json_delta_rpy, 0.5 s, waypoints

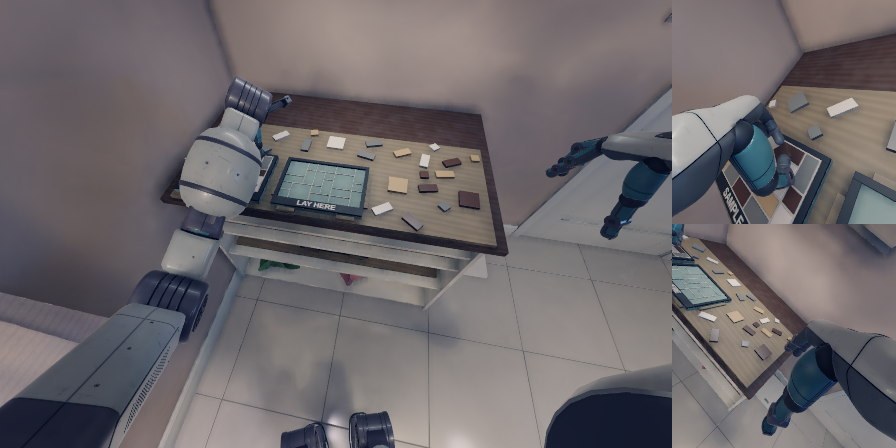R 426 -507 245, 0 0 -100, 100 0 0, 119, tips 21 -14 152, 30 130 154, 6 130 155. L 865 145 65, 1 1 -100, -81 -58 -1, 10, tips 24 -35 134, 26 -77 135, 9 -56 79. Base. Camera 200 -11 615, 54 -9 -84, -16 -99 0

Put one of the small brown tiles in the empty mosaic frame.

{"right": {"position": {"x": 0.0, "y": 0.1, "z": 0.0}, "rotation": {"roll": -0.1, "pitch": 0.0, "yaw": 0.0}}, "left": {"position": {"x": -84.2, "y": -65.7, "z": -0.2}, "rotation": {"roll": -0.6, "pitch": 0.6, "yaw": -34.8}, "grip": 0.00, "thumb": {"thumb_x": 0.6, "thumb_y": -7.2, "thumb_z": -2.8}, "index": {"index_x": 1.1, "index_y": 7.4, "index_z": -3.2}, "middle": {"middle_x": 0.0, "middle_y": -0.2, "middle_z": -0.4}}}
